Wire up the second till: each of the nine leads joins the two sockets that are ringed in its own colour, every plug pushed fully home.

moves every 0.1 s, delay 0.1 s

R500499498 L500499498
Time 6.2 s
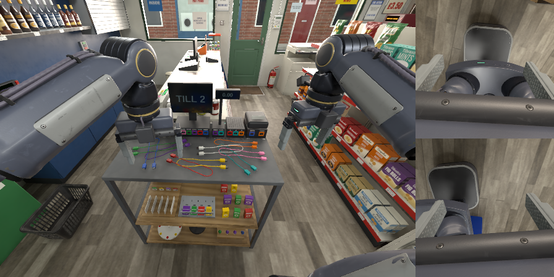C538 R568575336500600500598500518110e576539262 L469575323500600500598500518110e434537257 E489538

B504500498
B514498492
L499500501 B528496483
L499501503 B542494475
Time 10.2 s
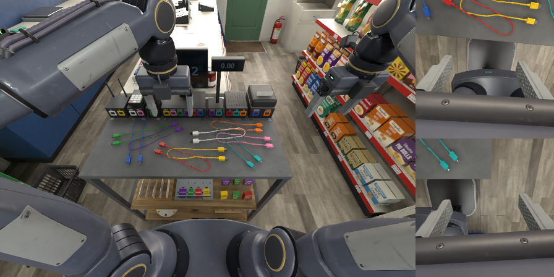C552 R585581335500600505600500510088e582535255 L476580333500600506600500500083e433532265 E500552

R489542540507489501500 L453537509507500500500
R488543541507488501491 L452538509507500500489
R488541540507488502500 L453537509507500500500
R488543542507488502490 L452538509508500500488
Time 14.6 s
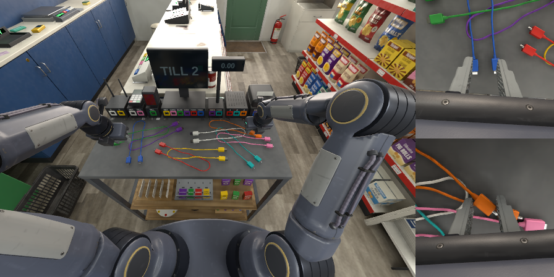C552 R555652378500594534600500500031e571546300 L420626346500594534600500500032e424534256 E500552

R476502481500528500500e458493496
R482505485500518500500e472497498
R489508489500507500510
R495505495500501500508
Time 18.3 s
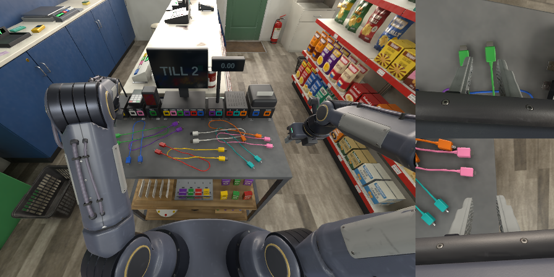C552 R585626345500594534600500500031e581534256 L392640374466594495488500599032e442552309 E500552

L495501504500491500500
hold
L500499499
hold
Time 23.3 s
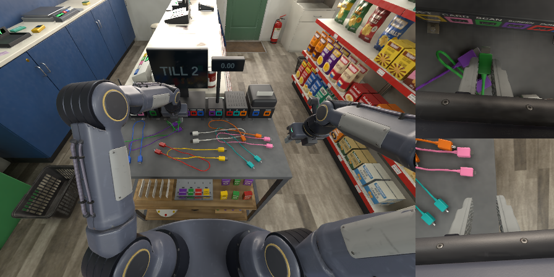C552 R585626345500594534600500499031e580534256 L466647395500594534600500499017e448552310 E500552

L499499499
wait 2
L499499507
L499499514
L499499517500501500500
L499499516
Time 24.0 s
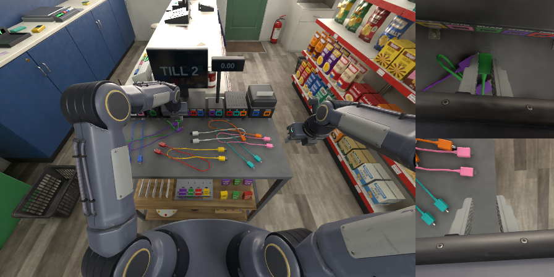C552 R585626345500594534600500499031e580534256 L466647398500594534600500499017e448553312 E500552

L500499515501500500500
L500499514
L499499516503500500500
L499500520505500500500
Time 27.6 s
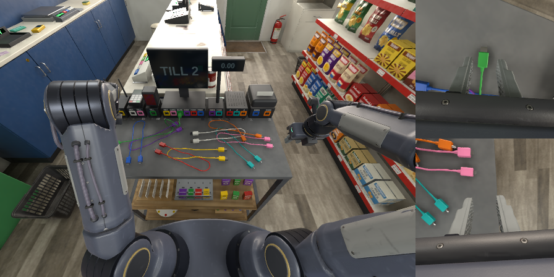C552 R585626345500594534600500499031e581534256 L394641365467594492475500597032e445550307 E500552

hold
hold
L501500499
hold
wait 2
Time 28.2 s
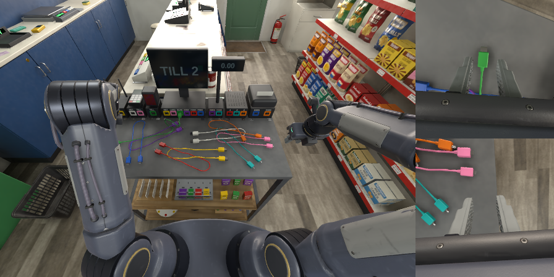C552 R585626345500594534600500499031e581534256 L394641365467594492475500597032e445550307 E500552

L501508499501500498496
L501516498501500497500
L500523498501500497500
L500524498501501497500
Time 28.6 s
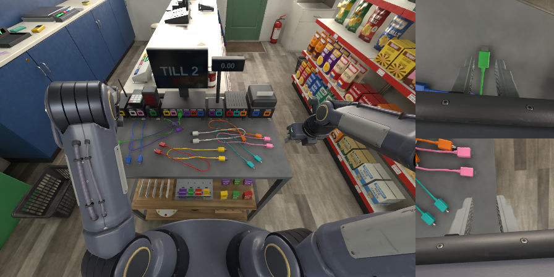C552 R585626345500594534600500499031e581534256 L394646365469595492476500597028e444551308 E500552

L501522498
L501517499500500499500
L500510499
L499502499
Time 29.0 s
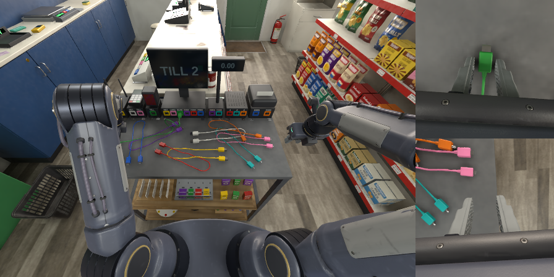C552 R585626345500594534600500499031e581534256 L394654364471596493476500597028e442554311 E500552

L500499499
L500499499501500500472
hold
L500499499500500500500
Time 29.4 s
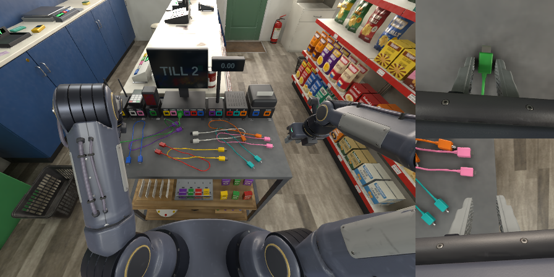C552 R585626345500594534600500499031e581534256 L394655364471596493476500597028e442554312 E500552

hold
hold
hold
hold
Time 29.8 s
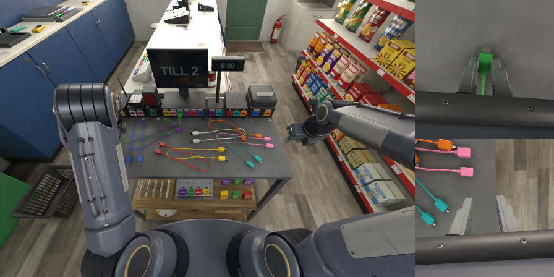C552 R585626345500594534600500499031e581534256 L394655364471596493476500597017e442554312 E500552

hold
L500488499
L501476500500501500500
L504463503500507500500
L509458506500514500500
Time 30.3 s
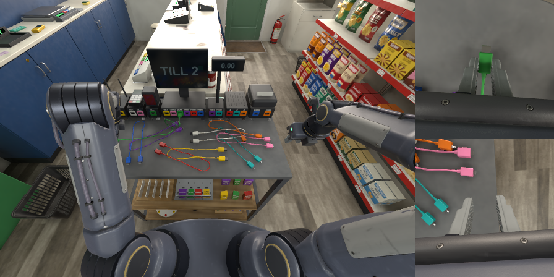C552 R585626345500594534600500499031e581534256 L395650364471596493477500597017e442552309 E500552

L516468512500525501500
L521486516500534501500
L524497519500539501500
L524499519501538501500
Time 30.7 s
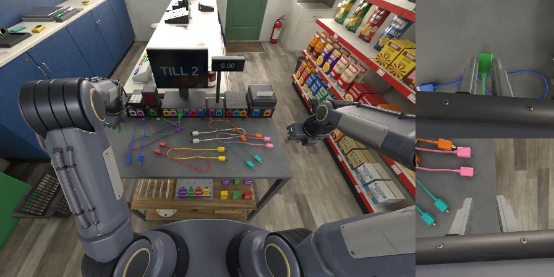C552 R585626345500594534600500499031e581534256 L402637371470595506518500598017e442546302 E500552

L525500519501538501500
L525499519501539501500
L524499518501539501500
L524499519501539501500
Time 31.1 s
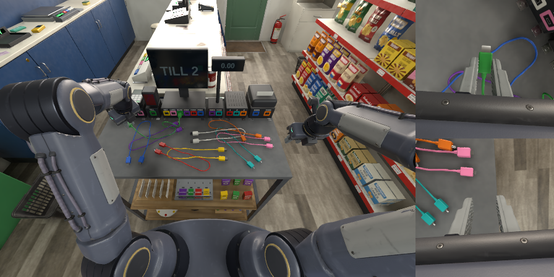C552 R585626345500594534600500499031e581534256 L411637378475595520564500577017e439544299 E500552

L525499519501539500500
L525501519501539500500
L525508521501536500500
L525516522501532500500
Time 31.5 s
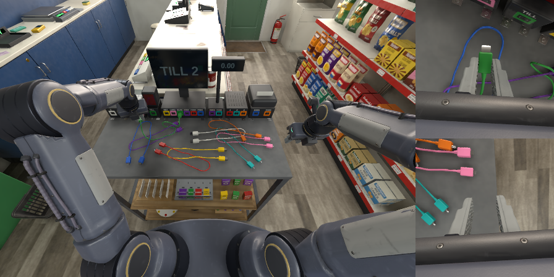C552 R585626345500594534600500499031e581534256 L423638388492594533597500523017e433545299 E500552

L517521517501519500500
L510520511501508500500
L505512505
hold
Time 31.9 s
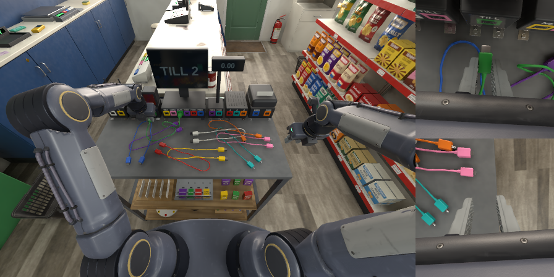C552 R585626345500594534600500499031e581534256 L430647395500594534600500499017e430552306 E500552

L499499499500500500500
hold
hold
L500500507
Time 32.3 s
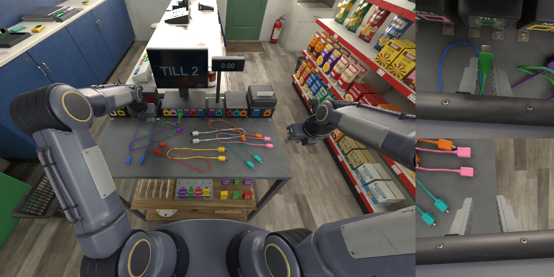C552 R585626345500594534600500499031e581534256 L430647395500594534600500499017e430553306 E500552

L499501514
L499502517
L500501515
L500499514501500500500
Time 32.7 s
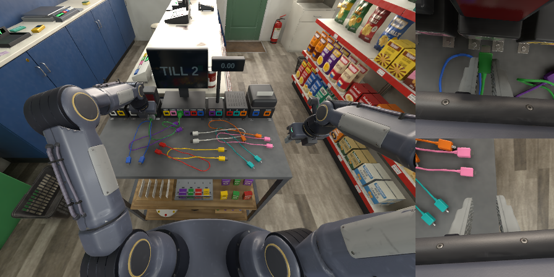C552 R585626345500594534600500499031e581534256 L430648401500594534600500499017e430556310 E500552

L500499514502500500500
L499499516503500500500
L499499517504500500500
L499499516
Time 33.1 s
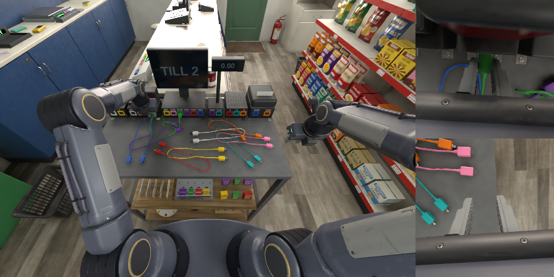C552 R585626346500594534600500499031e581534257 L430648405501594534600500499017e431559314 E500552

hold
hold
R512500498 L499500507504500501500
R525500495 L499500501503500501510
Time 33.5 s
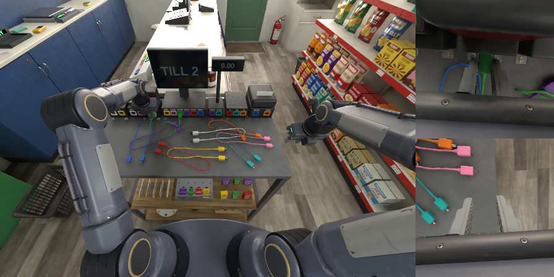C552 R585626346500594534600500499031e580534258 L430647406501595533600500499017e431561316 E500552

R530500493500499500500 L499500499502500500509
R528499492 L500498499
R518498493 L500490497
L501480493502502500500
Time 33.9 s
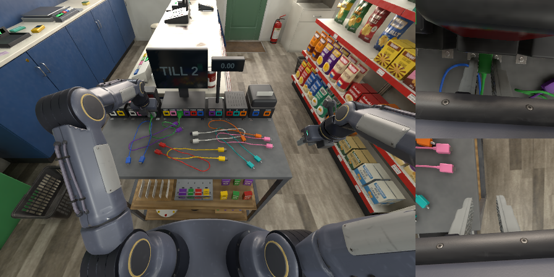C552 R597626342500594534600500500031e581534255 L430647404501594533600500499019e431559313 E500552

L508475486501510500500
L517478484500521500500
L525487484500530500500
L529497485500535500500
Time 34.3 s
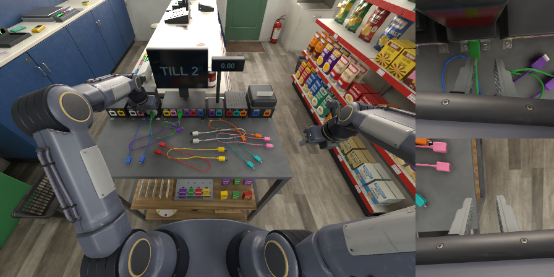C552 R598626341500594534600500500031e581534254 L433639400506594534599500484026e428554307 E500552

L531501485500538500503
L531501485500538500500
L531501485500538500500
L531501486500538500500
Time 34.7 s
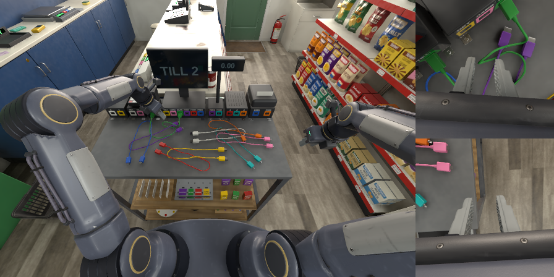C552 R598626342500594534600500500031e581534254 L448638393524594524571500430029e423555306 E500552

L531501486500538500500
L531501485500538500500
L530501486500537500500
L530501485500538500500
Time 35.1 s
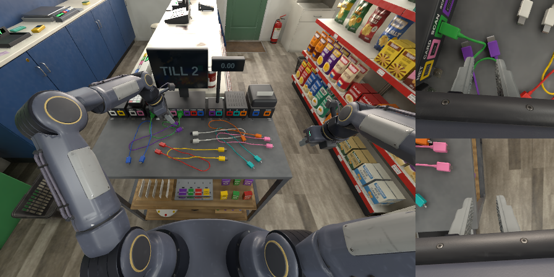C552 R598626342500594534600500500031e581534254 L461639387533594508522500403029e422559310 E500552

L530501485500538500500
L530501485500538500503
L531501485500538500500
L530501486500537500500
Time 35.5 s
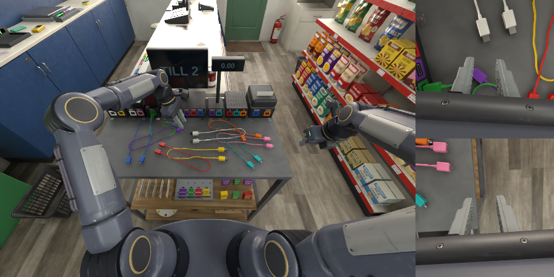C552 R598626341500594534600500500031e581534254 L475640381532594489466500406029e426565316 E500552

L530501485500538500500
L529501485500537500500
L529501486500537500500
L527501487500534500500
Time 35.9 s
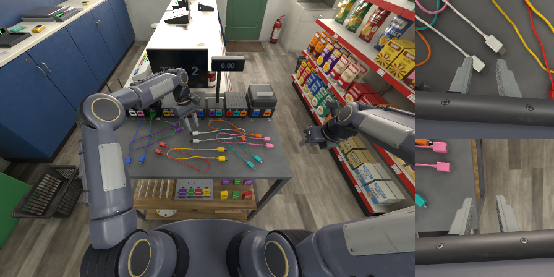C552 R598626341500594534600500500031e581534254 L486640376523594475426500433032e435570323 E500552

L521500489500527500500
L513500493500518500500
L506500496500509500500
hold
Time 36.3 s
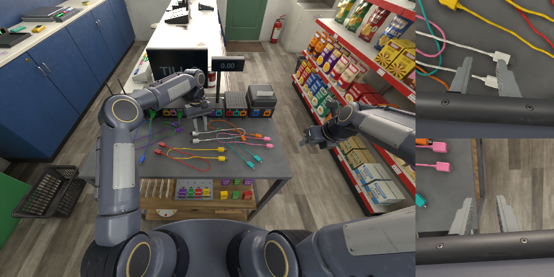C552 R598626341500594534600500500031e581534254 L495641371510594468405500469032e445574326 E500552

hold
hold
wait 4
B500497500
L499499499 B500487500
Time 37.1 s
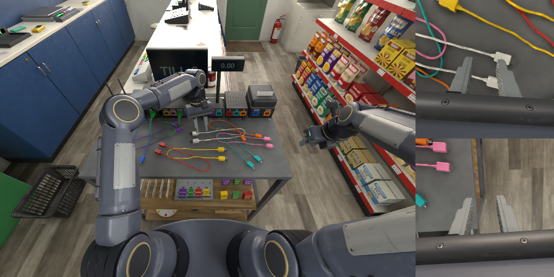C552 R598626341500594534600500500031e581534254 L496641371510594468405500470032e445574326 E500552

R500500499 B500472500
B501458499
B501449499
B501441499
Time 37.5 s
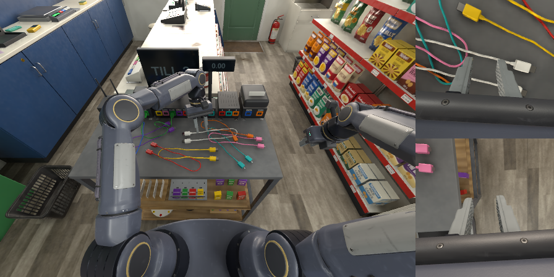C552 R598626341500594534600500500031e579534254 L496641371510594468405500470032e443574326 E500552

B500439500
B500441499
B500447499
B501454499
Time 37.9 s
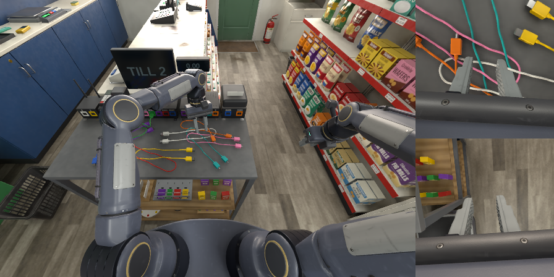C552 R597626341499594534600500500031e580534254 L495641371510594468405499470032e445574326 E500552

L497500499 B501464500
B500478500
hold
hold
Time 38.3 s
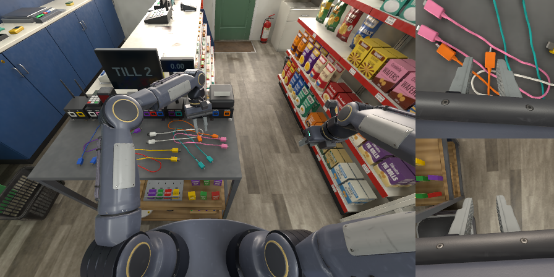C552 R597627341499594534600501500031e579534254 L495641371510594467405499470032e444574326 E500552

hold
hold
L502499499500501500500
hold
